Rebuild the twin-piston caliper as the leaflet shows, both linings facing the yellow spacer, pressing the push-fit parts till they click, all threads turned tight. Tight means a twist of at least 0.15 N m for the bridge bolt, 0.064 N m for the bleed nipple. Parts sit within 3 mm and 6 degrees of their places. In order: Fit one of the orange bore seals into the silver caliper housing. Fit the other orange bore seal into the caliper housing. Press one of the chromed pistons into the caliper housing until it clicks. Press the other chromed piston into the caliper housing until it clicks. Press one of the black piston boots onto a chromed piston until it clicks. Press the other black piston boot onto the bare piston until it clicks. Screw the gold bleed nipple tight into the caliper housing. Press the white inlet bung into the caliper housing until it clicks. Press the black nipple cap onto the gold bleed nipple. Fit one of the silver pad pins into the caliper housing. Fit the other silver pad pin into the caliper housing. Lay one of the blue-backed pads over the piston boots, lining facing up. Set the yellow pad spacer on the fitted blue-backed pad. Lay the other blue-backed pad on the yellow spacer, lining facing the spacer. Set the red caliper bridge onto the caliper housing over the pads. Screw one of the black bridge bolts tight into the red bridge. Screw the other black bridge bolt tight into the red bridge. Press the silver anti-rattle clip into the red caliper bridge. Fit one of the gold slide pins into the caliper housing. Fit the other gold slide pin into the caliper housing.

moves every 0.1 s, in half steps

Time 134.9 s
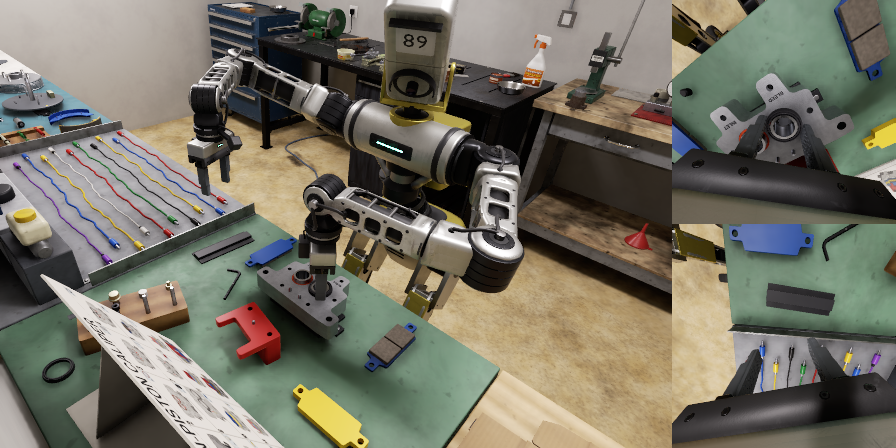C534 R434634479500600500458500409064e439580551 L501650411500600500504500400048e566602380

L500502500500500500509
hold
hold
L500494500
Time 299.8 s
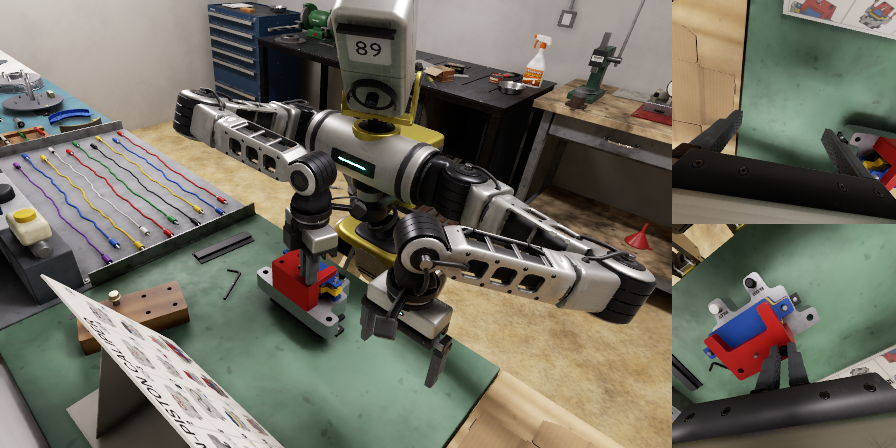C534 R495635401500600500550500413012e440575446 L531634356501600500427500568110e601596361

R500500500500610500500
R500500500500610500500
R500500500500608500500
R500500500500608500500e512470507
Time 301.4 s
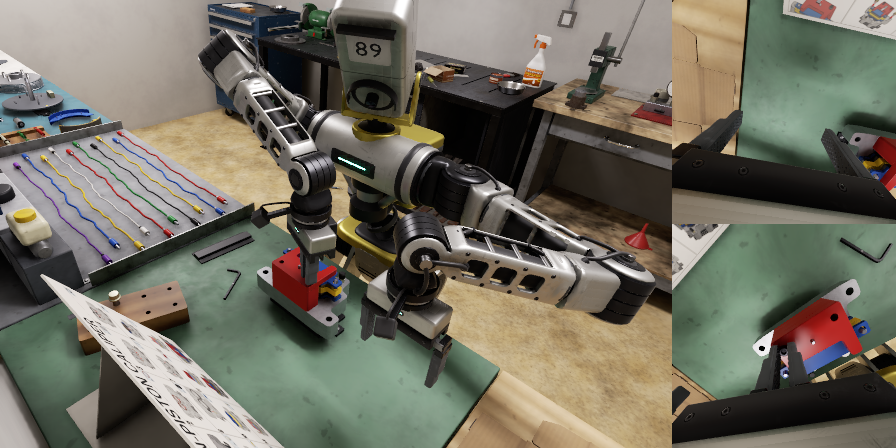C534 R495635401500600500457500590012e455551453 L531634356501600500427500568110e601597361

R500498500500608500500
R500498500501608502500
R500498500501608502500
R500498500501600502500
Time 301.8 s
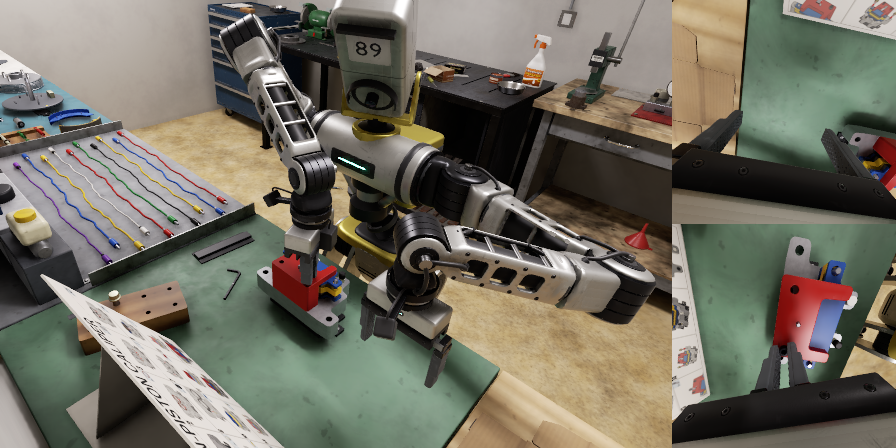C534 R495635401500600500544500590012e464544455 L531634356501600500427500568110e601596361

R500498500500564500500
hold
hold
hold
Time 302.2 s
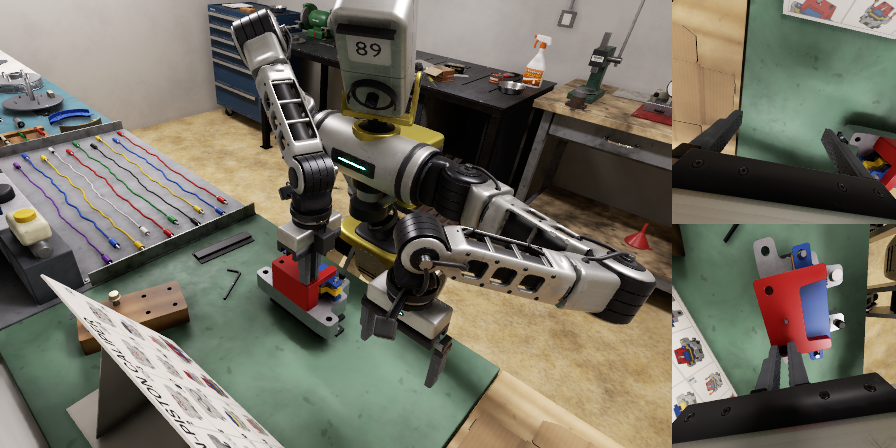C534 R495635400500600500567500574012e468542456 L531634356501600500427500568110e601596361

R500498500500500500510
hold
hold
hold
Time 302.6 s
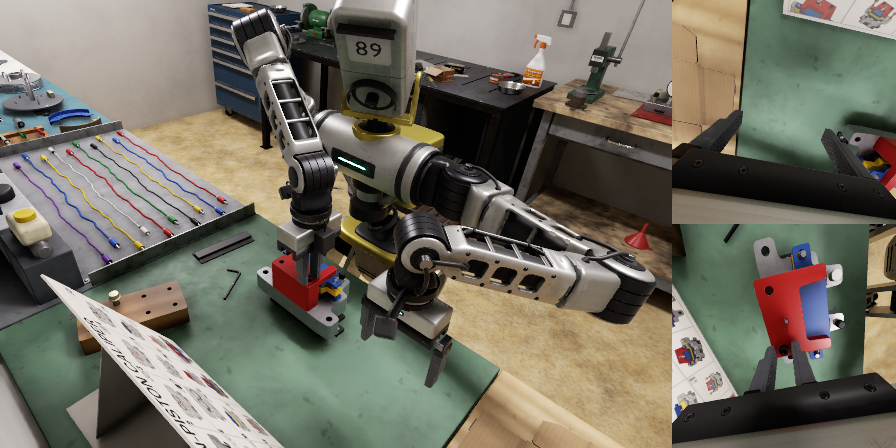C534 R495635400500600500568500574022e468542456 L531634356501600500427500568110e601596361

R500500500500476500500
R500500500500432500500
R500502500500402500500
R500502500500394500500
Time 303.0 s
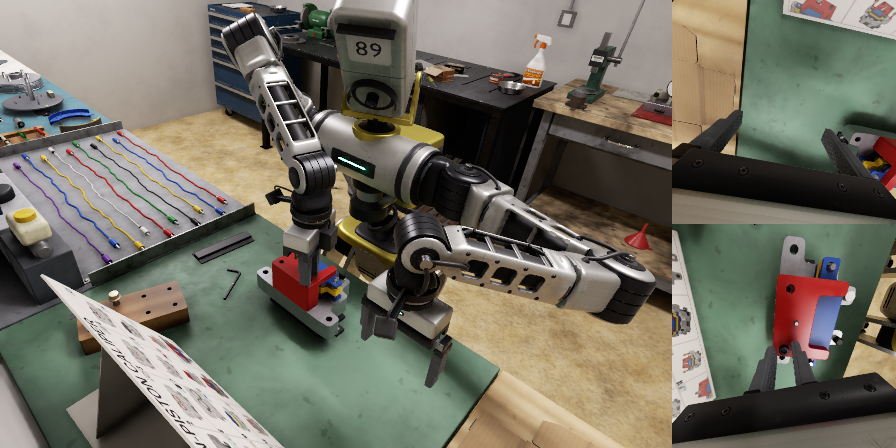C534 R495635400500600500531500595022e463545455 L531634356501600500427500568110e601596361

R500500500500392500500
R500500500500392500500
R500500500500392500500
R500500500500392500500
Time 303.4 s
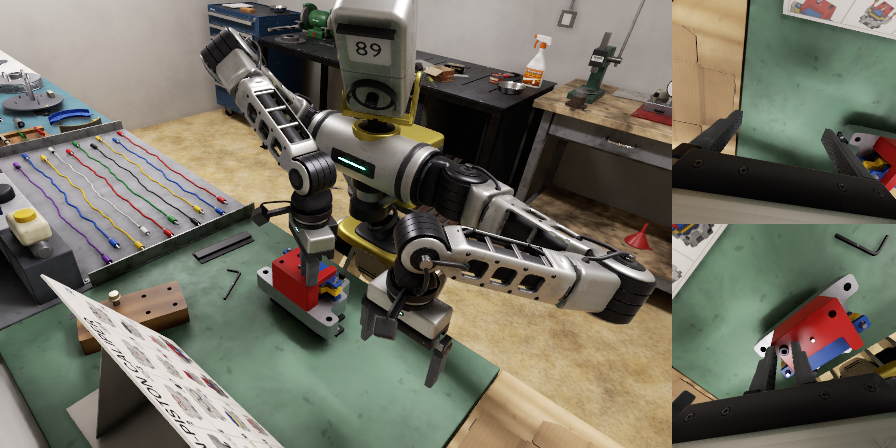C534 R495635400500600500454500589022e454552452 L531634356501600500427500568110e601596361

R500500500500392500500
R500500500500392500500
R500500500500392500500
R500500500500392500500
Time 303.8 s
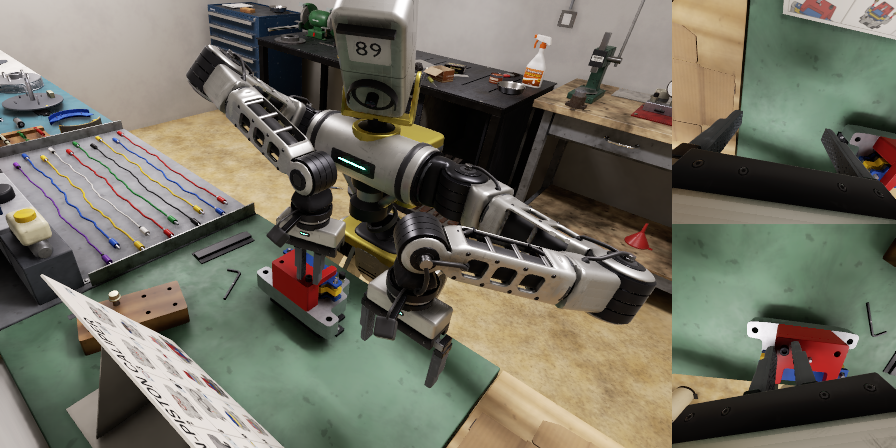C534 R495635400500600500404500528022e448559450 L531634356501600500427500568110e601596361

R500500500500392500500
R500502500500392500500e484526494
R500502500500392500500
R500500500500392500500
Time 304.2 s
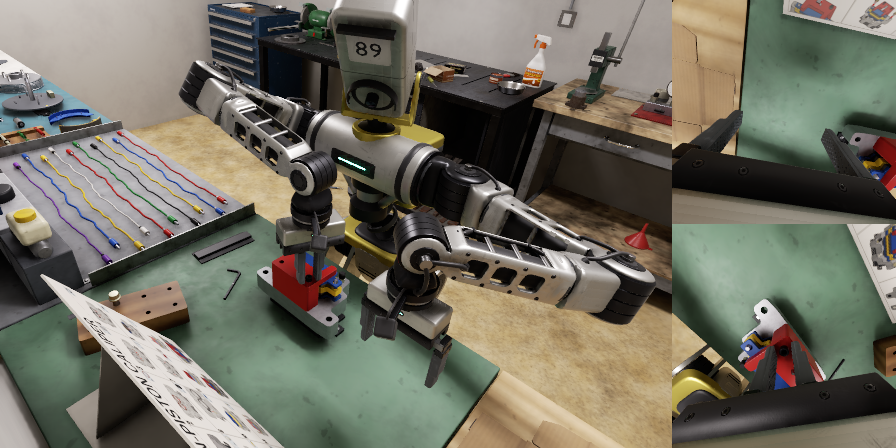C534 R495635400500600500413500451022e444565449 L531634356501600500427500568110e601597361

R500500500502392499500
R500500500502392499500
R500500500500392500500
R500500500500392500500e491520496
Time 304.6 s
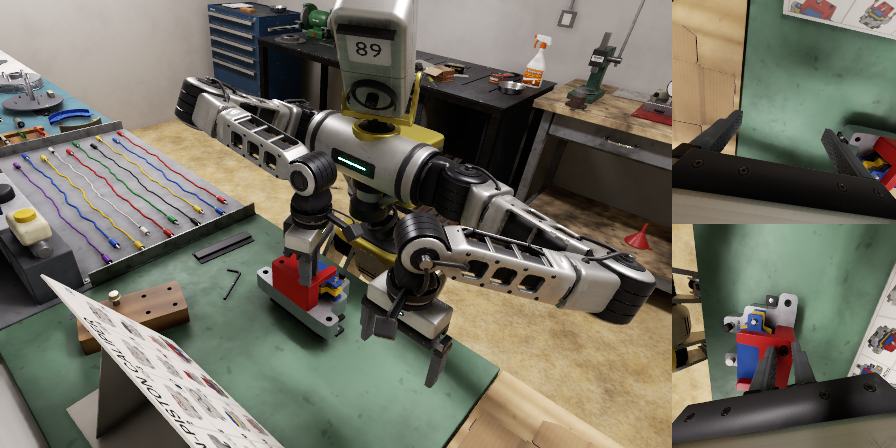C534 R495635400500600500475500403022e441572447 L531634356501600500427500568110e601597361

R500500500500392500500
R500500500500392500500
R500500500500392500500
R500500500500392500500
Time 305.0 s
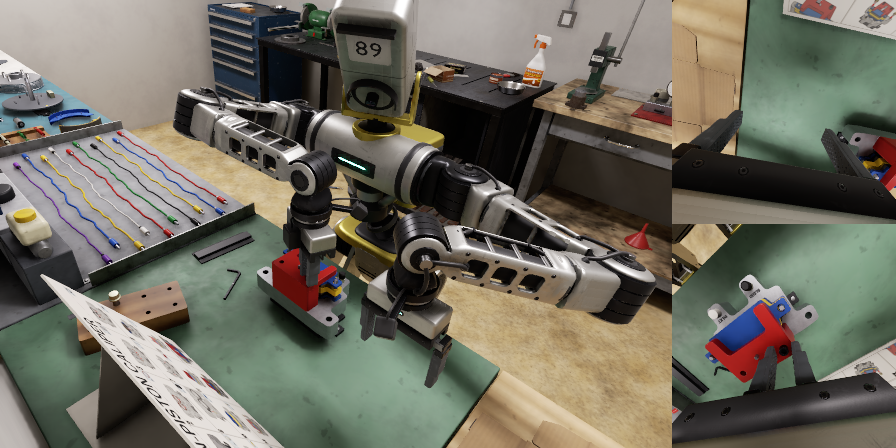C534 R495635400500600500543500410022e439576446 L531634356501600500427500568110e601596361

R500500500502392499500
R500500500502392499500e497514497
R502500499500416500500
R502500499500458500500
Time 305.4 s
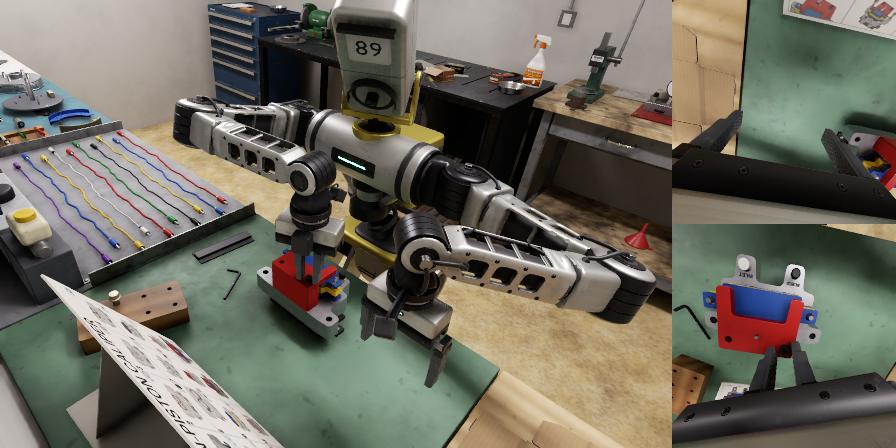C534 R495635400500600500594500466022e439580445 L531634356501600500427500568110e601596361

hold
R500500500500500500500
hold
R498500501500500500485
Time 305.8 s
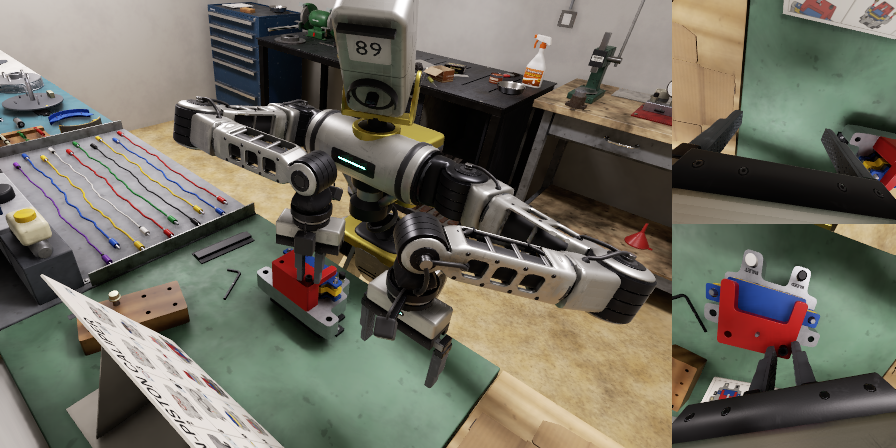C534 R495634400500600500597500476022e439580445 L531634356501600500427500568110e601596361

hold
hold
hold
R500502500500524500500
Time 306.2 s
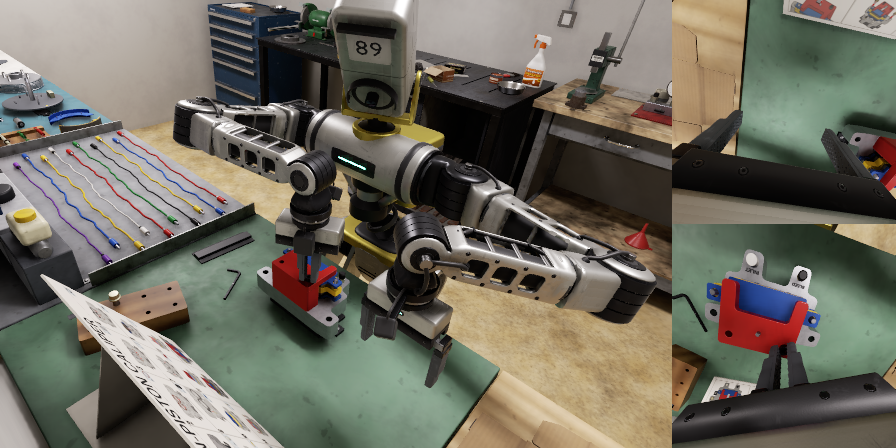C534 R495634400500600500597500476011e439580445 L531634356501600500427500568110e601596361

R500502500500568500500
R500502500500598500500
R500502500500608500500
R502502499500608500500
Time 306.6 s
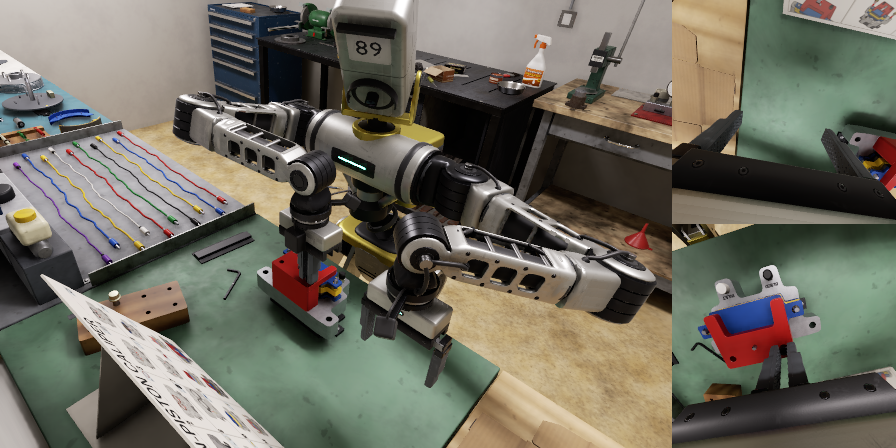C534 R495634400500600500565500424011e439577446 L531634356501600500427500568110e601596361

R502502499500608500500e508472506
R502502499500608500500
R502502499500608500500
R502502499500608500500
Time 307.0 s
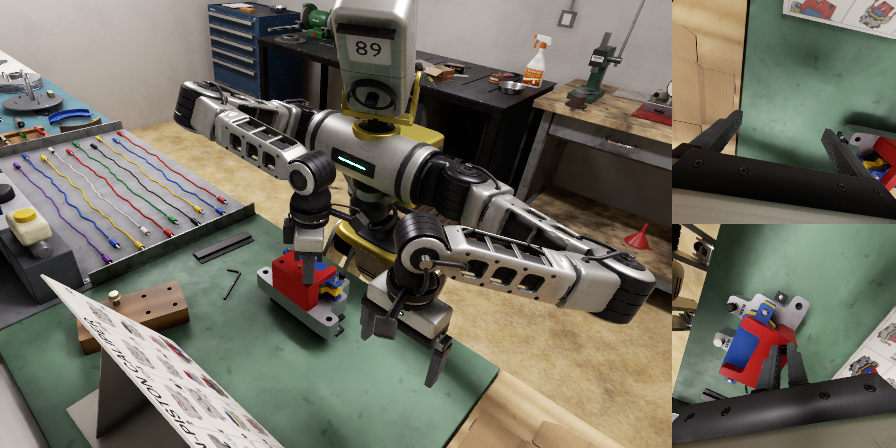C534 R495634401500600500491500400011e440572447 L531634356501600500427500568110e601596361

R502502499500608500500
R502502499500608500500
R502500499500608500500e516468506
R502500499500608500500
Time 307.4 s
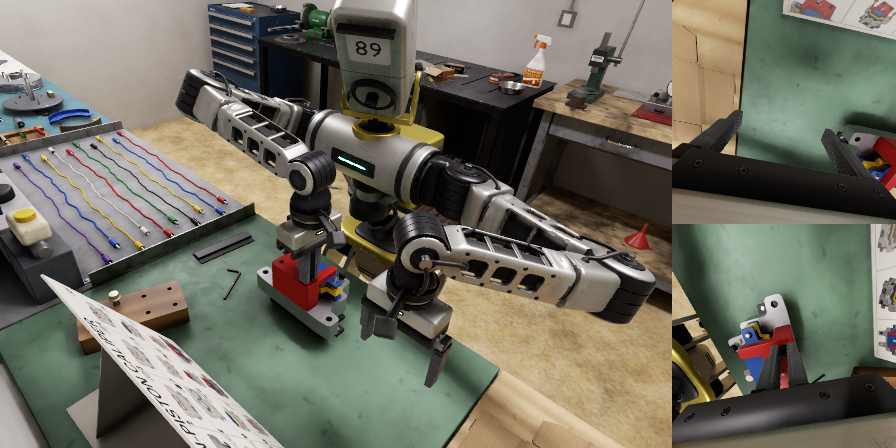C534 R495635401500600500422500437011e443566448 L531634356501600500427501568110e601596361

R502500499501610502500
R502500499501610502500
R502500499500608500500
R500500500500608500500
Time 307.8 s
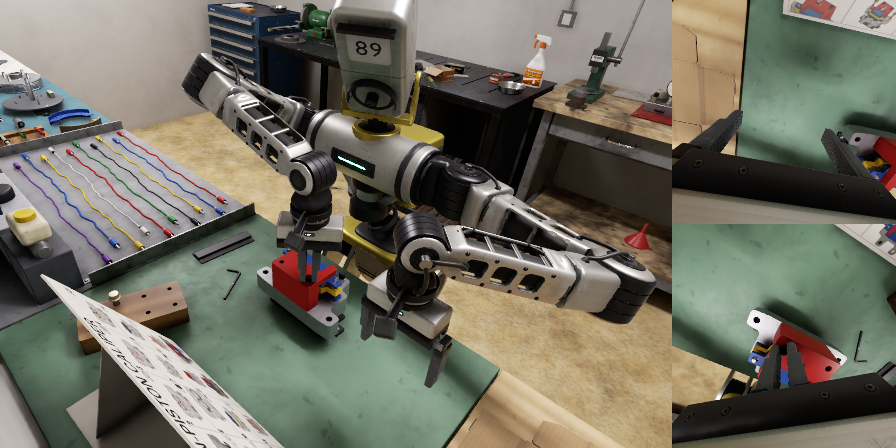C534 R495635401500600500401500513011e446560450 L531634356501600500427500568110e601596361

R500500500500608500500
R500500500498608501500e530464511
R500500500500608500500
R500500500501608502500
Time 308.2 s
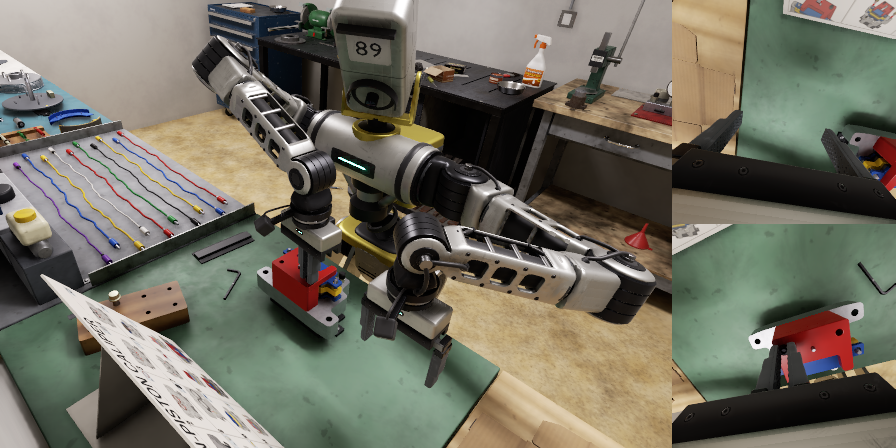C534 R495635401500600500440500580011e452553452 L531634356501600500427500568110e601596361

R500500500501608502500
R500500500500608500500
R500500500500608500500
R500500500500608500500
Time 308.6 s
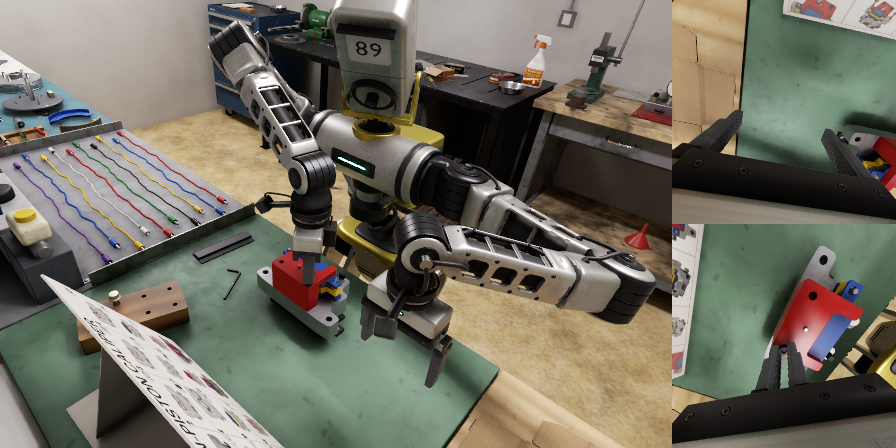C534 R495635400500600500516500599011e459547454 L531634356501600500427500568110e601596361

R500500500501608502500
R500500500501584502500
R500500500500542500500
hold
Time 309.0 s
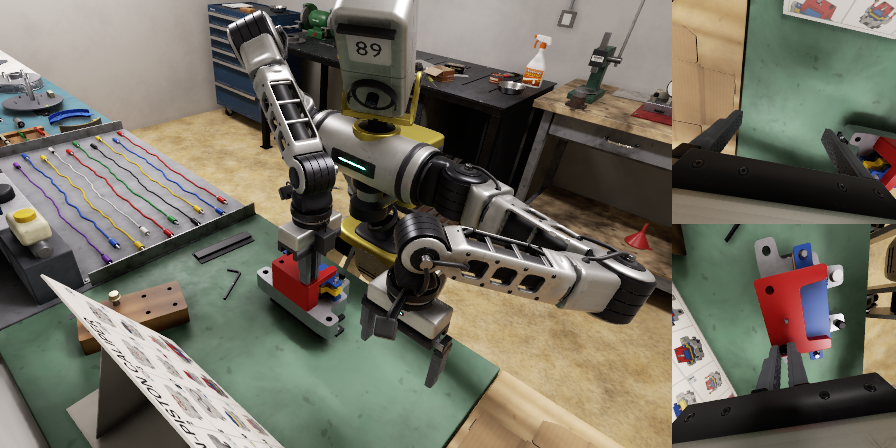C534 R495635400500600500567500574011e466543455 L531634356501600500427500568110e601596361

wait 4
R500502500
hold
hold
R500502500500500500511
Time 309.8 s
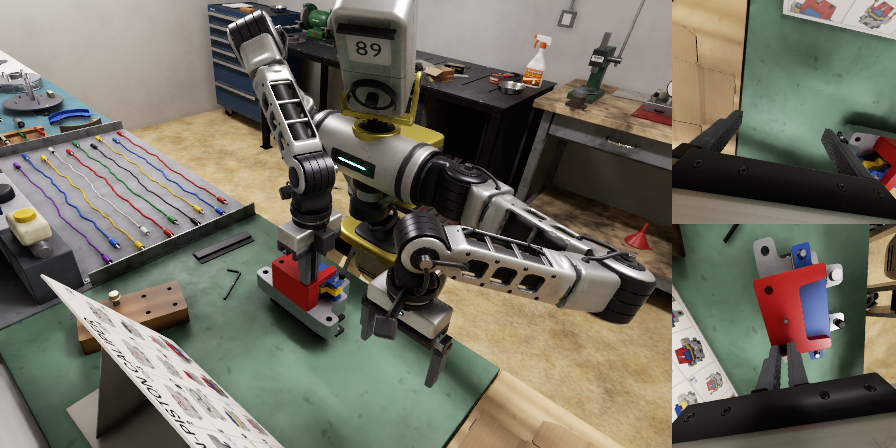C534 R495635400500600500568500574011e466543455 L531634356501600500427500568110e601596361

hold
hold
hold
R500500500500476500500
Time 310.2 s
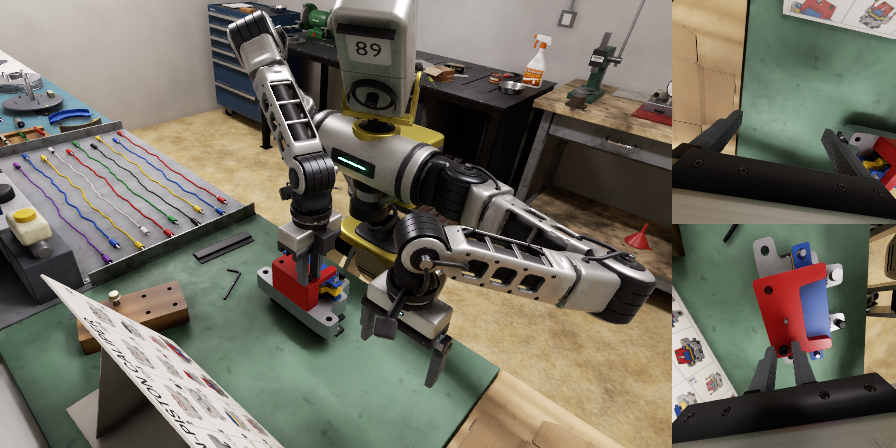C534 R495635400500600500568500574022e466543455 L531634356501600500427500568110e601596361

R500500500500434500500
R500500500500402500500
R500500500500392500500
R500500500500392500500
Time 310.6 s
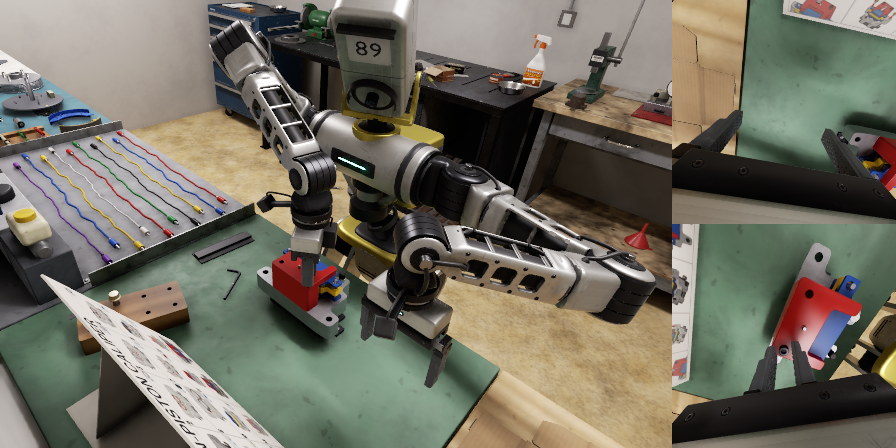C534 R495635400500600500502500600022e459548454 L531634356501600500427500568110e601596361

R500500500500392500500
R500500500500392500500
R500500500500392500500
R500500500500392500500
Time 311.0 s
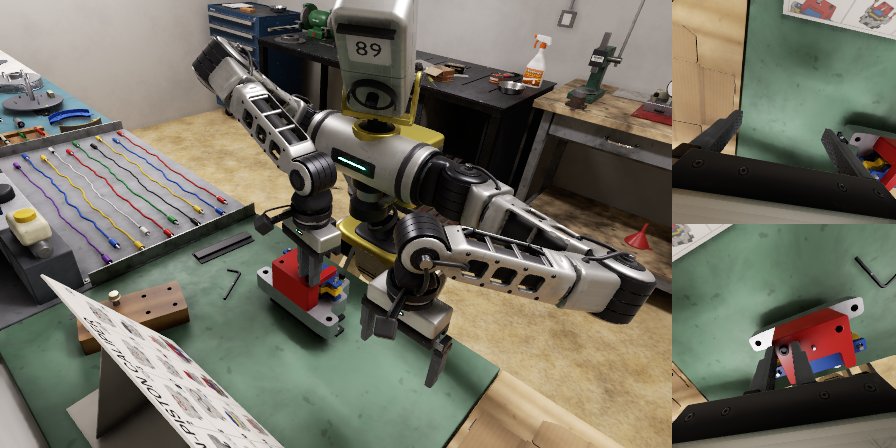C534 R495635401500600500437500578022e451554451 L531634356501600500427500568110e601596361

R500500500500390500500
R500500500500390500500e480528493
R500500500500392500500
R500500500500392500500
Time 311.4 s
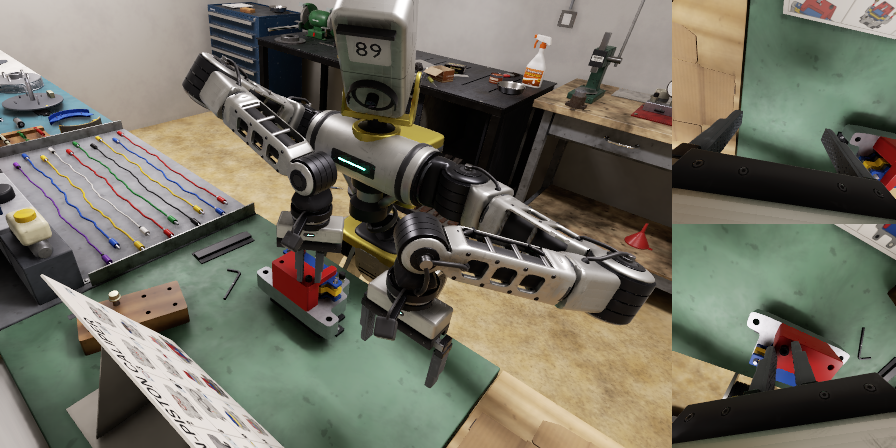C534 R495635401500600500400500498022e446561450 L531634356501600500427500568110e601597361

R500500500500392500500
R500500500500392500500
R500500500500392500500
R500500500500390500500e488522495
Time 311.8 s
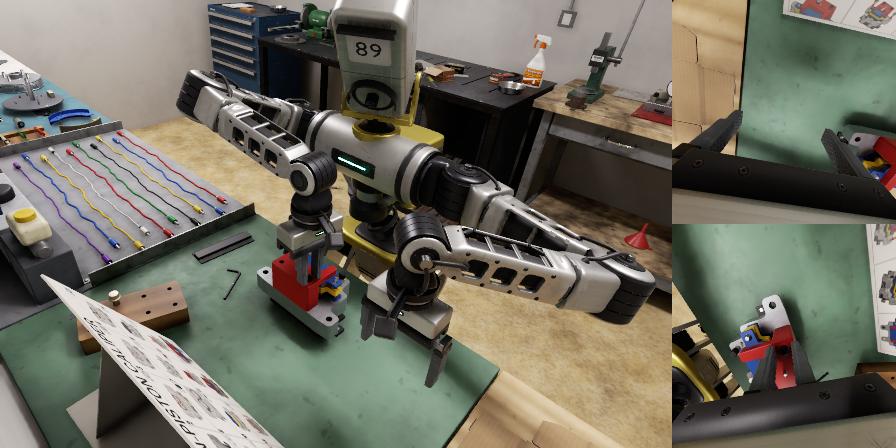C534 R495635401500600500432500427022e442568448 L531634356501600500427500568110e601597361

R500500500500390500500
R500500500500392500500
R500502500502392499500
R500500500502392499500
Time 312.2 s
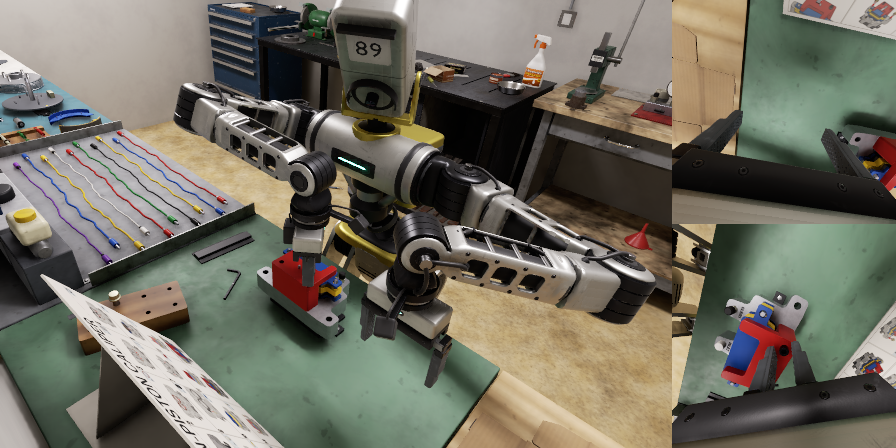C534 R495635401500600500496500400022e440573447 L531634356501600500427500568110e601596361

R500500500500390500500
R500500500500390500500e495516497
R500500500500392500500
R500500500500392500500
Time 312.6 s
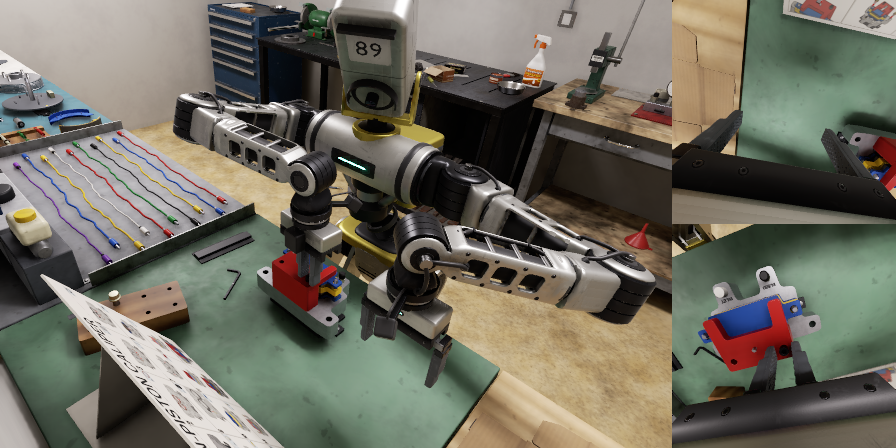C534 R495635400500600500576500435022e439577446 L531634356501600500427500568110e601596361

R500500500500390500500
R500500500500414500500
R500500500500458500500
hold
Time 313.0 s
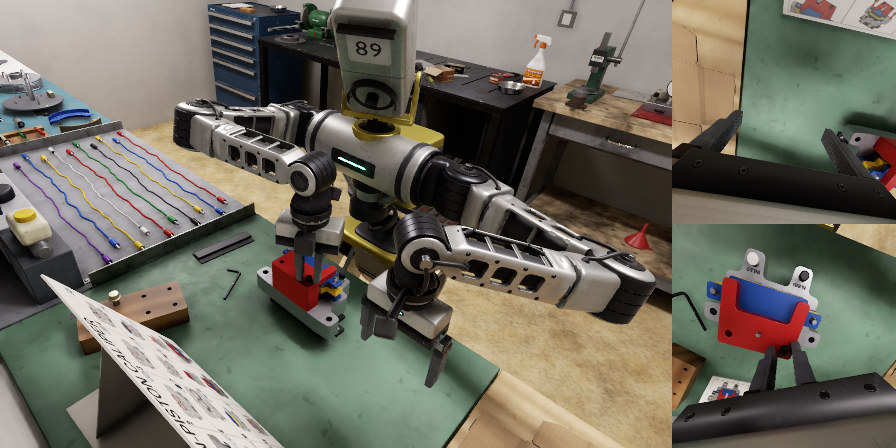C534 R495635401500600500598500478022e438581445 L531634356501600500427500568110e601596361

hold
R500500500500502500478
hold
R502500499500500500500
hold
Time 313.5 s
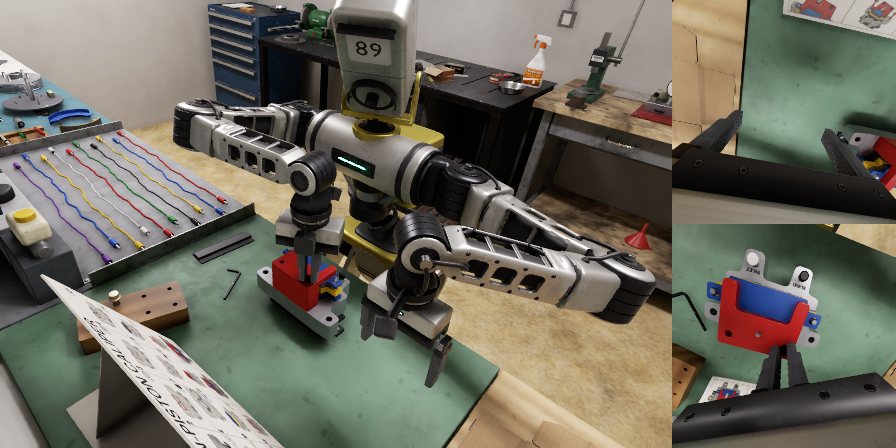C534 R495635401500600500598500478011e438581445 L531634356501600500427500568110e601596361

R500502500500506500500
R500502500500544500500
R500502500500584500500
R500502500500602500500e505476505
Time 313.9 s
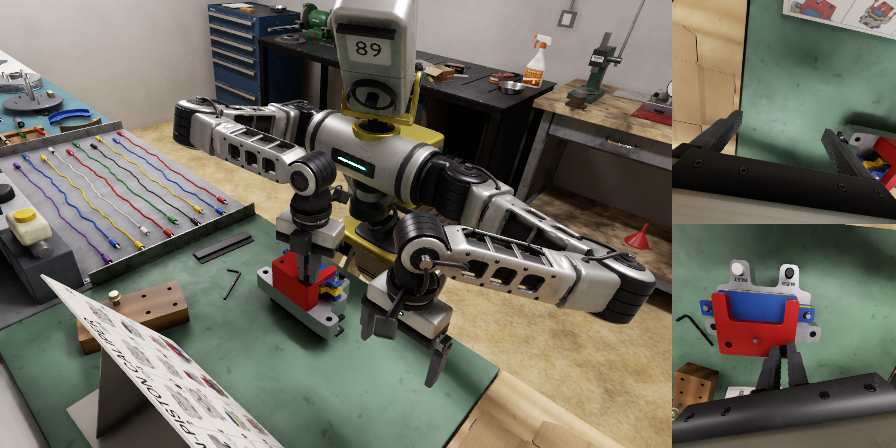C534 R495635401500600500586500449011e439580445 L531634356501600500427500568110e601596361

R500502500500604500500
R500500500500606500500
R500500500500606500500
R500500500500606500500
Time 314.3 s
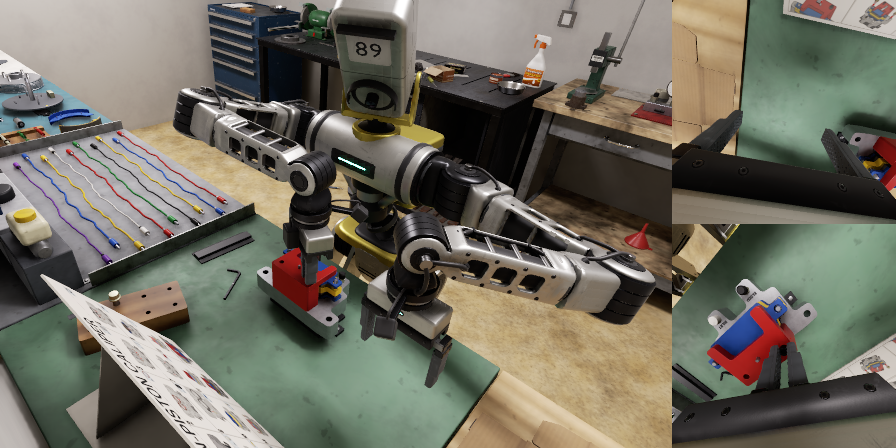C534 R495635401500600500535500406011e440575446 L531634356501600500427500568110e601597361

R500500500500606500500
R500500500500606500500
R500500500500606500500e512470505
R500500500500606500500
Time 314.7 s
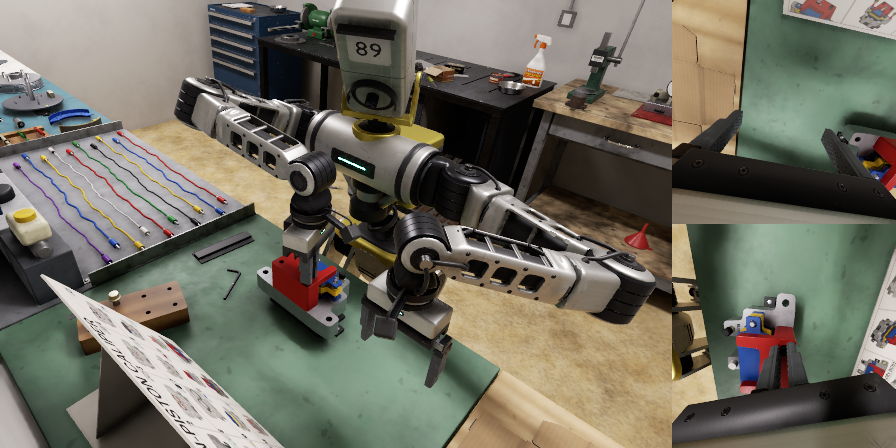C534 R495635401500600500459500409011e441570447 L531634356501600500427500568110e601596361

R500500500500606500500
R500500500500606500500
R500500500500606500500
R500500500500606500500e520468507
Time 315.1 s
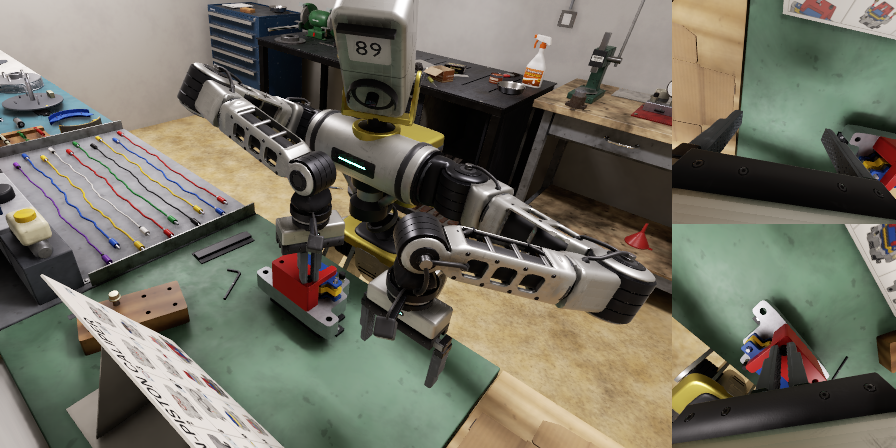C534 R495635400500600500403500474011e444564449 L531634356501600500427500568110e601596361

R500500500500608500500
R500500500500608500500
R500500500500606500500
R500500500500606500500
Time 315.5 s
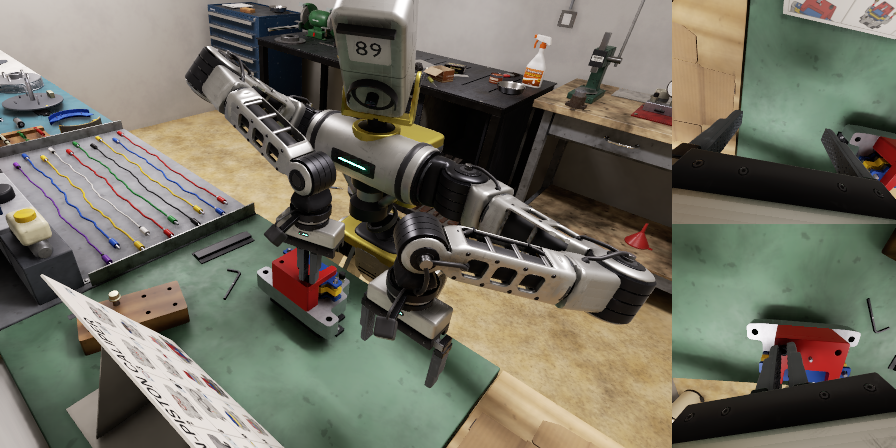C534 R495635400500600500409500542011e448558451 L531634356501600500427500568110e601596361

R500500500500606500500
R500500500500606500500
R500500500500606500500
R500500500500606500500e540466510
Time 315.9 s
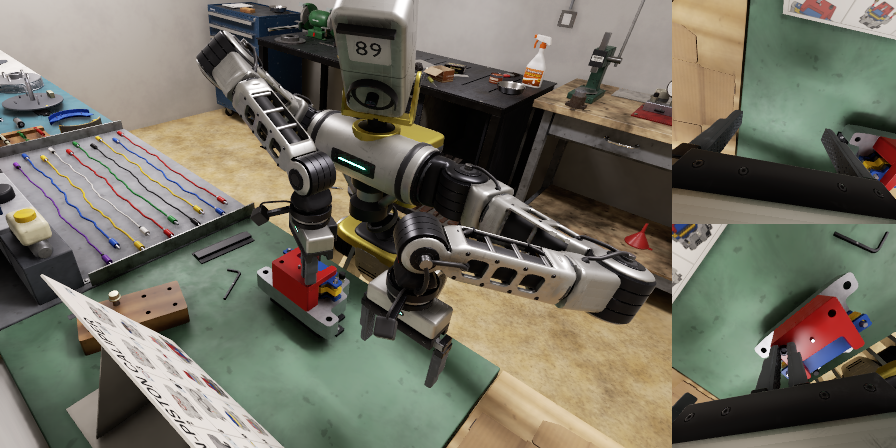C534 R495635400500600500474500597011e454551452 L531634356501600500427500568110e601596361

R500500500500600500500
R502500499500564500500
R500500500502526499500
hold
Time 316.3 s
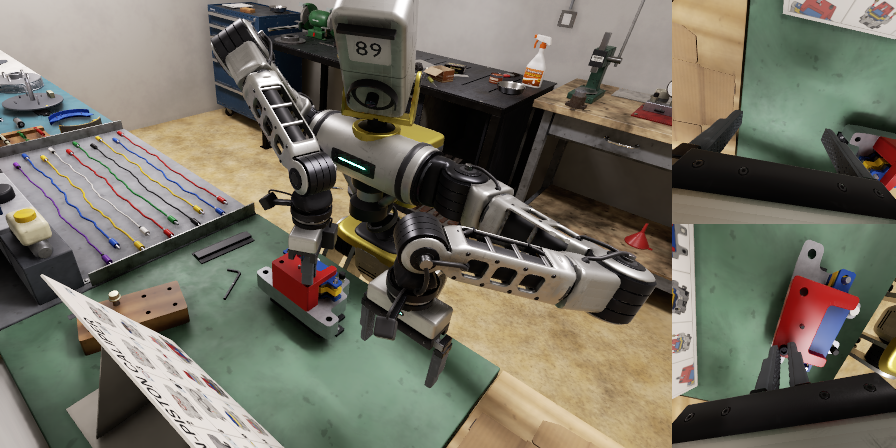C534 R495635400500600500522500598012e460547454 L531634356501600500427500568110e601596361

hold
R500500500500518500500
R500500500500534500500
R500500500500526500500
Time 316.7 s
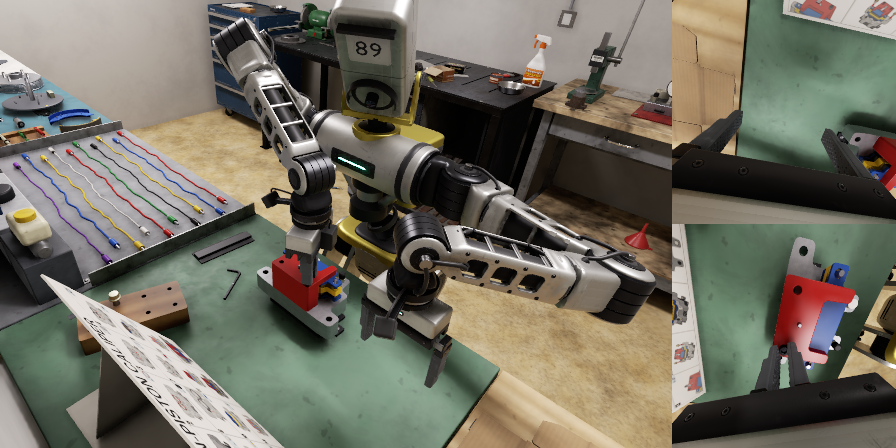C534 R495635400500600500534500594012e461546454 L531634356501600500427500568110e601596361

R500500500500510500500
hold
hold
R500500500500520500500
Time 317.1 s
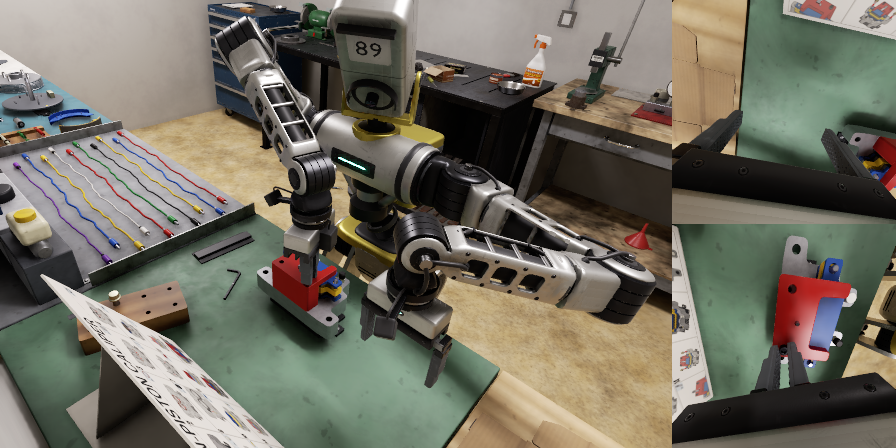C534 R495635400500600500538500593012e461546454 L531634356501600500427500568110e601596361

R500500500500534500500
R500500500501526502500
hold
hold
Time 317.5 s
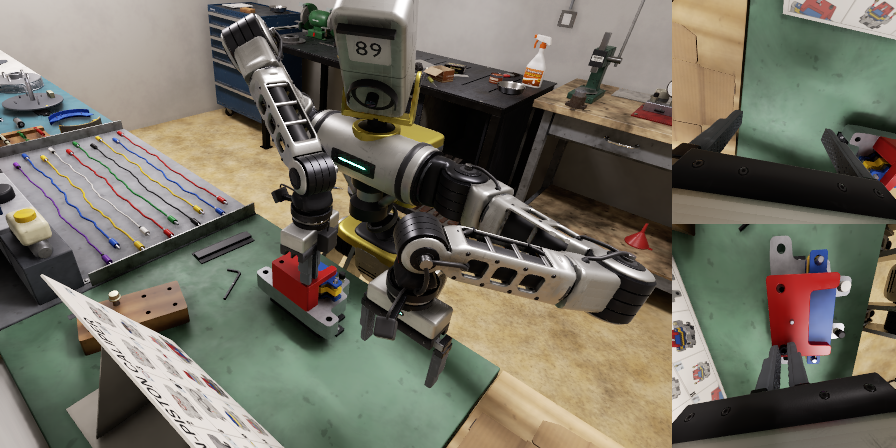C534 R495635400500600500553500585011e464545455 L531634356501600500427500568110e601596361

R500500500500518500500
R500500500500534500500
R500500500500526500500
hold
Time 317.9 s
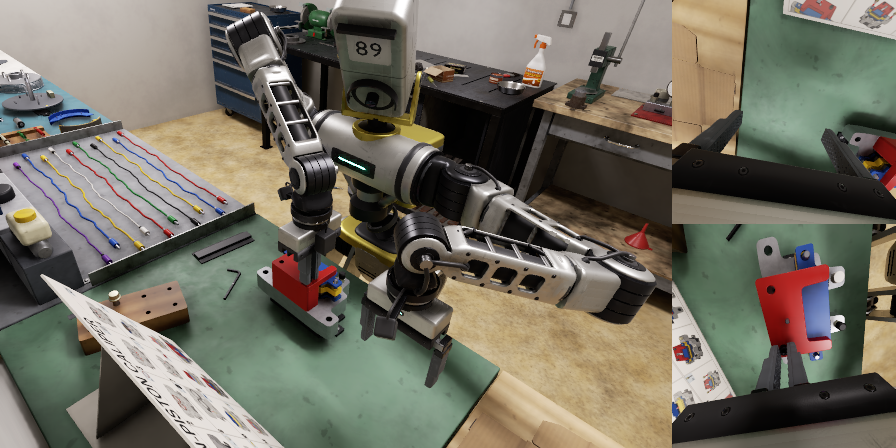C534 R495635400500600500566500575011e466543455 L531634356501600500427500568110e601596361

hold
R500500500500502500512
hold
hold
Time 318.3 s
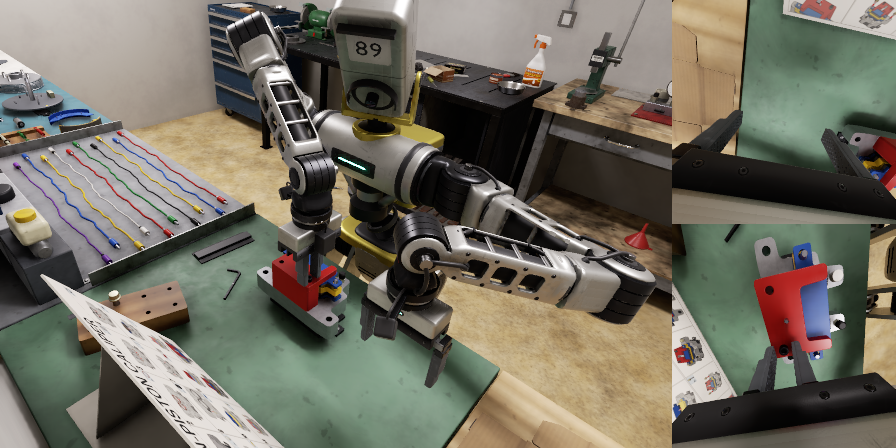C534 R495635400500600500567500574023e466543455 L531634356501600500427500568110e601596361

hold
R500500500500492500500
R500500500500454500500
R500500500499414498500
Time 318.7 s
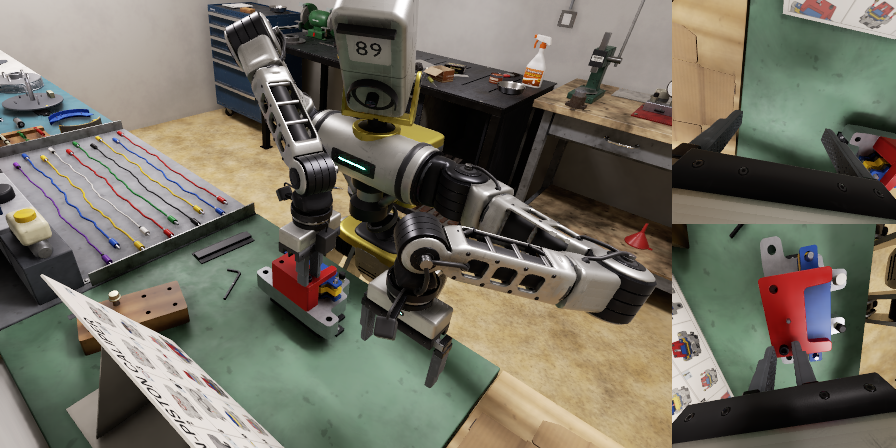C534 R495635400500600500556500583023e464544455 L531634356501600500427500568110e601596361

R498500501500396500500
R500500500500392500500
R502500499500390500500
R500500500500390500500
